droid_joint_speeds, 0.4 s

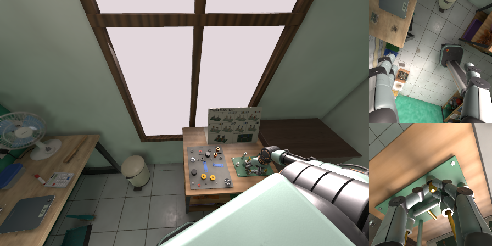R joints -35 60 80 71 -48 -52, 239 -582 54, 5 4 -100, 79 61 6, 3, tips 0 -10 145, 12 11 147, -12 10 146. L joints 25 81 114 -87 115 -63, 388 451 521, 1 -1 -100, 0 -100 1, 126, tips 0 75 145, 12 -74 147, -12 -74 147. Torso joints 899. Base. Head -26 46. Camera 124 -36 862, 63 -30 -72, -43 -90 0

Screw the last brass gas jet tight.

[-0.08, 0.01, 0.13, -0.24, 0.08, 2.14, 1.00, 0.000, 0.000, 0.000, 0.000, 0.000, 0.000, 0.000, 0.000, 0.000, 0.01, -0.01, 0.00, -0.01, 0.01, 0.00, 0.00, 0.000, 0.000, 0.000, 0.000, 0.000, 0.000, 0.000, 0.000, 0.000, 0.000, 0.000, 0.000, 0.000, 0.00, 0.00]
